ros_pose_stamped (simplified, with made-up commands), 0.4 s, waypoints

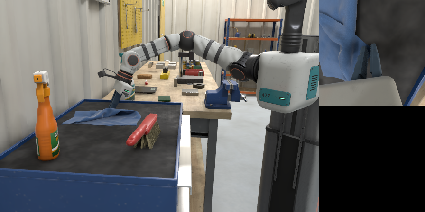R 498 -483 977, 38 -13 -91, -34 -94 -1, 12. Camera 1052 485 1286, -62 -74 -26, -77 64 1
pose: {position: {x: 0.4984, y: -0.4829, z: 0.9767}, orientation: {x: 0.963, y: -0.170, z: 0.205, w: 0.032}}
gripper: {position: 0.0123}

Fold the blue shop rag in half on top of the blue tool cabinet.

pose: {position: {x: 0.4994, y: -0.4804, z: 0.9751}, orientation: {x: 0.964, y: -0.169, z: 0.202, w: 0.035}}
gripper: {position: 0.0003}
